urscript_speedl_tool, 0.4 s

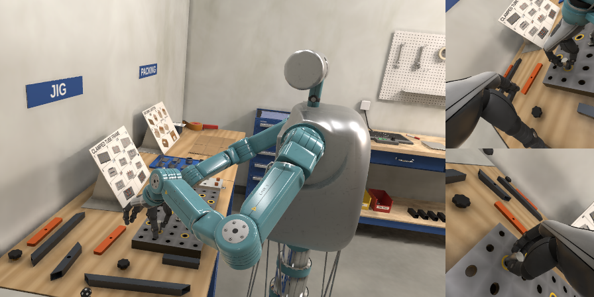R -173 662 1093, -1 100 -1, -99 -1 12, 16, tips 16 30 124, 24 61 125, 6 62 125. L -192 565 905, 0 100 0, 80 0 -60, 96, tips 15 12 123, 21 -106 124, 4 -106 125. Base. Camera 733, 3 30 95, 100 -10 0

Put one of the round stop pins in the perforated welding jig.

speedl(in_tool([-0.001, 0.000, 0.024, 0.00, 0.00, 0.00]), a=5) # right
rq_move(252) # right
set_thumb([0.000, 0.000, 0.000]) # right
set_index([0.000, 0.000, 0.000]) # right
set_middle([0.000, 0.000, 0.000]) # right
speedl(in_tool([0.000, 0.000, 0.000, 0.00, 0.00, 0.00]), a=5) # left
rq_move(0) # left
set_thumb([0.000, 0.000, 0.000]) # left
set_index([0.000, 0.000, 0.000]) # left
set_middle([0.000, 0.000, 0.000]) # left
set_base([0.000, 0.000, 0.000])
